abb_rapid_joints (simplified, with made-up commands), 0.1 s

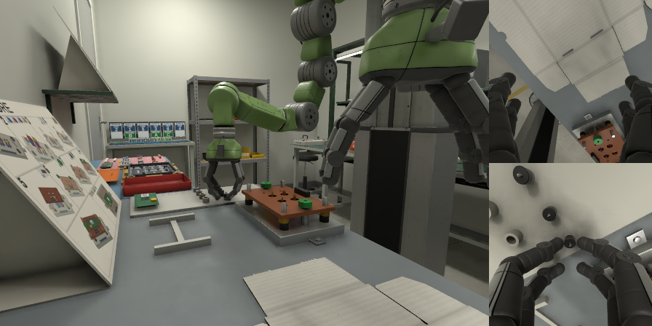R joints -15 -10 28 88 138 128 1, 438 -87 31, 4 7 -100, -86 51 0, 15, tips 18 -15 147, 18 16 147, -18 15 147, -18 -16 146. L joints 32 -24 78 62 114 155 -132, 404 398 174, 0 0 -100, 83 -56 0, 126, tips 18 74 147, 18 -74 147, -18 -74 147, -18 74 147. Torso joints 765. Base. Camera 661 585 228, -38 -91 -16, -92 39 -1
T_ROB_R: MoveAbsJ [-15.0,-10.4,28.2,87.5,137.7,127.8,1.0], v10, fine, tool0;
T_ROB_R: g_MoveTo 15.2;
T_ROB_R: Set_thumb [18.3,-15.3,146.8];
T_ROB_R: Set_index [18.4,15.9,146.6];
T_ROB_R: Set_middle [-18.4,15.3,146.9];
T_ROB_R: Set_ring [-18.4,-15.7,146.5];
T_ROB_L: MoveAbsJ [31.9,-24.2,77.7,62.1,114.1,154.9,-131.8], v10, fine, tool0;
T_ROB_L: g_MoveTo 126.1;
T_ROB_L: Set_thumb [18.4,74.0,146.6];
T_ROB_L: Set_index [18.4,-74.1,146.5];
T_ROB_L: Set_middle [-18.4,-74.1,146.5];
T_ROB_L: Set_ring [-18.4,74.1,146.5];
Set_torso [765.0];
Set_base [0.0,0.0,0.0];

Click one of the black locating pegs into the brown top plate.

T_ROB_R: g_MoveTo 6.4;
T_ROB_R: Set_thumb [18.3,-10.4,146.8];
T_ROB_R: Set_index [18.4,11.0,146.6];
T_ROB_R: Set_middle [-18.4,9.3,146.9];
T_ROB_R: Set_ring [-18.4,-10.8,146.5];
